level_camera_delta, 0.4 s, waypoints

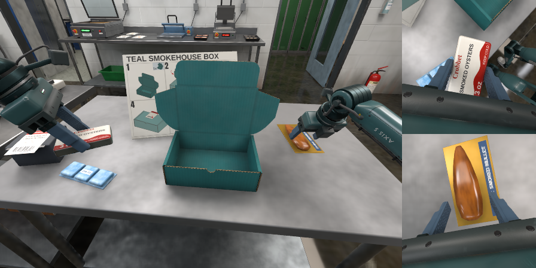R 357 370 508, -2 88 48, 100 1 1, 73. L -252 230 311, 40 90 18, 43 -1 -90, 57. Base. Head 5 36. Camera 412, 0 58 81, 100 0 0

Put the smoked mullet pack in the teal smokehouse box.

R500525509500500500500 L500500500500500500490 B500500500
